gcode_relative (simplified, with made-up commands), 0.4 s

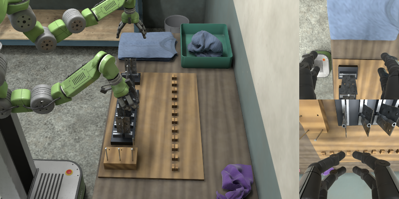R 606 -103 234, 42 1 -91, 0 100 1, 14, tips 18 -15 147, 18 15 147, -18 15 146, -18 -15 146. L 549 478 218, 0 7 -100, 100 0 0, 126, tips 19 74 146, 18 -74 147, -18 -74 146, -18 74 147. Base. Camera 751 -1300 1369, -4 73 -68, 100 5 -2

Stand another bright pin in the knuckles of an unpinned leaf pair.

T1 G91 G1 X12.9 Y-82.5 Z-36.9 A0.0 B0.0 C0.0 S14.4
